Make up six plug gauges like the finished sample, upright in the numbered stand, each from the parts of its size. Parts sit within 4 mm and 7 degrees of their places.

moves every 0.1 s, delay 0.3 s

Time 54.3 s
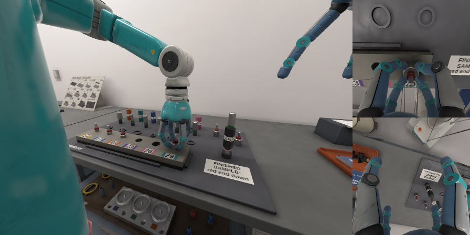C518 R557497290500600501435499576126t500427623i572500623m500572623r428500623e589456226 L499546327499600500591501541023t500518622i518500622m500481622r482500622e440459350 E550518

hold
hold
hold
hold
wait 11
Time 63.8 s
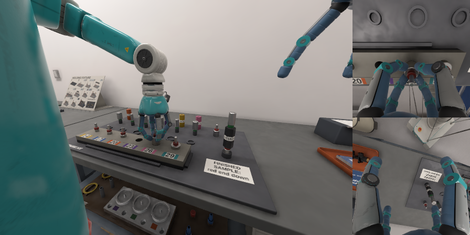C518 R557497290500600501435499576126t500427623i572500623m500572623r428500623e589456226 L483543333501600500591500541020t500517622i516500621m500484621r483500622e420457345 E550518

hold
hold
Lt500486493i479500487m500521488r521500488
L500498499t500495498i492500497m500508497r508500497
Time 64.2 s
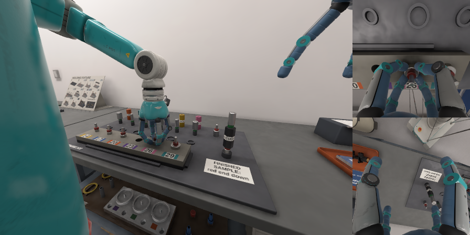C518 R557497290500600501435499576126t500427623i572500623m500572623r428500623e589456226 L483546333500600500591500541020t500517621i516500621m500484621r483500622e421458345 E550518

Lt500501500i501500500m500499500r499500500
Lt500502500i502500500m500498500r498500500
Lt500503500i503500500m500497500r497500500
L499498500t500504500i504500500m500496500r497500500
L499497500t500512500i513500500m500487500r488500500
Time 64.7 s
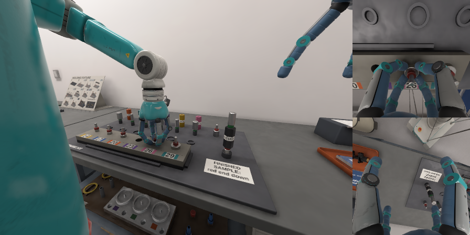C518 R557497290500600501435499576126t500427623i572500623m500572623r428500623e589456226 L483546333501600500591500541023t500519622i518500622m500483622r482500622e421458345 E550518

L500494500t500510501i512500501m500488501r489500501
L500484499m500490501e496492497
L502474500t500503501r495500501e495489495
L512469505
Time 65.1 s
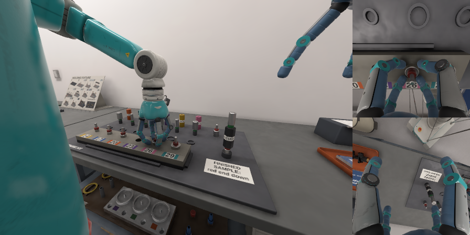C518 R557497290500600501435499576126t500427623i572500623m500572623r428500623e589456226 L483545333501600500591500541038t500527622i525500622m500476622r475500622e421458345 E550518

L525472512
L539483518m500499500r499500500
L547494521
L549499523
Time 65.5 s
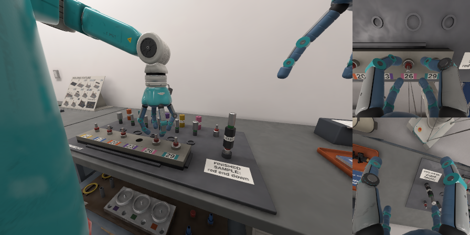C518 R557497290500600501435499576126t500427623i572500623m500572623r428500623e589456226 L487535335501600500591499541050t500532623i531500623m500469623r469500623e420455344 E550518

L549501523e550502508
L549501523
L550500523
L549502523
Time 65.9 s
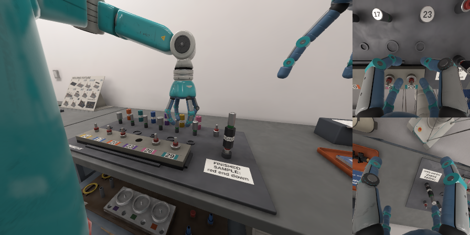C518 R557497290500600501435499576126t500427623i572500623m500572623r428500623e589456226 L507533345500600499591500541050t500532623i532500623m500468623r468500623e437455349 E550518

L547504522
L540507518501499499500
L531509514
L517505508
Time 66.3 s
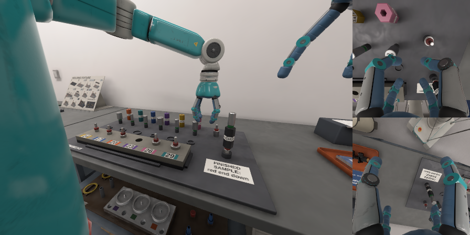C518 R557497290500600501435499576126t500427623i572500623m500572623r428500623e589456225 L528534355500600499591501541050t500532623i532500623m500468623r468500623e458458350 E550518

hold
L499498500
L499498500
L500498500500500500500
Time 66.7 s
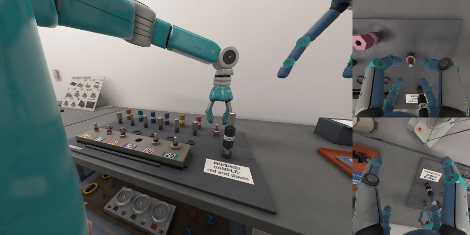C518 R557497290500600501435499576126t500427623i572500623m500572623r428500623e589456225 L540538361500600500591500541050t500532623i532500623m500468623r468500623e472463349 E550518

hold
hold
L498513500t500496500i496500500m500504500r505500500
L497528501t500488500i489500500m500512500r513500500
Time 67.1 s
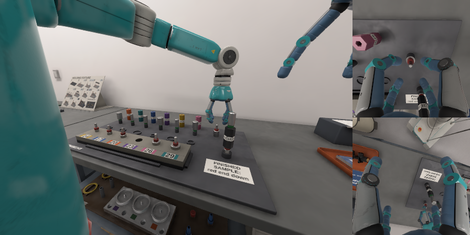C518 R557497290500600501435499576126t500427623i572500623m500572623r428500623e589456225 L540538361500600500591500542050t500532623i532500623m500468623r468500623e472463349 E550518

L498529501t500488500i489500500m500512500
L499520500t500488500i488500500m500512500r513500500
L499509499t500496499i495500499m500505498r506500498
Lt500489495i484500493m500516493r517500492
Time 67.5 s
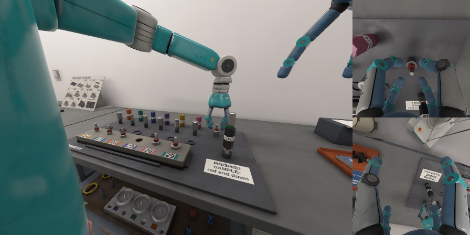C518 R557497290500600501435499576126t500427623i572500623m500572623r428500623e589456225 L539545361500600500591500542038t500525623i526500623m500474623r474500624e473467349 E550518

Lt500499499i497500499m500503499r502500499
Lt500493498i492500497m500508497r509500497
L499497499t500488494i484500492m500516492r516500492
L498490499t500483491i478500487m500522487r524500486
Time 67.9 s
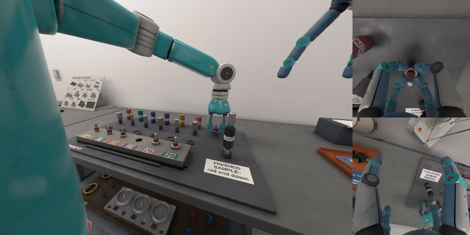C518 R557497290500600501435499576126t500427623i572500623m500572623r428500623e589456225 L539550361500600500591500541019t500516622i517500622m500484621r484500622e473470349 E550518

L495481498t500485491i479500488m500521488r522500487
L483472494t500486492i480500489m500519489r520500488
L470467491r520500488e469475504
L461466489t500485491i479500487m500521487r522500486e460474503
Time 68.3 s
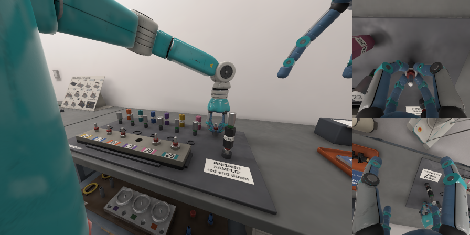C518 R557497290500600501435499576126t500427623i572500623m500572623r428500623e589456225 L539547361500600500591500541017t500515622i516500622m500485621r485500622e473469349 E550518

L456469487t500484491i478500486m500522486r523500486e455477501
L451481485
L447494484
L445501484i479500487m500521487r522500487
